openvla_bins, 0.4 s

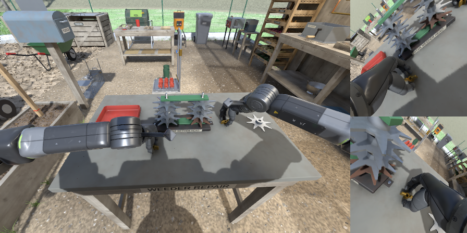R 237 20 638, -5 75 66, -16 -66 74, 28, tips 15 25 125, 23 68 126, 6 69 126, -10 41 64, -22 39 58. L -87 116 527, 4 75 66, -6 66 -74, 28, tips 15 -25 125, 24 -68 126, 6 -68 126, -10 -40 64, -22 -40 58. Base. Head -3 34. Camera 453, 1 -75 -67

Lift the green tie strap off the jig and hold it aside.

128 106 109 128 128 128 75 128 128 128 128 128 128 128 128 128 128 128 129 128 128 129 128 106 108 128 128 128 122 128 135 128 128 122 128 128 121 128 128 128 129 128 128 129 128 128 128 128 128
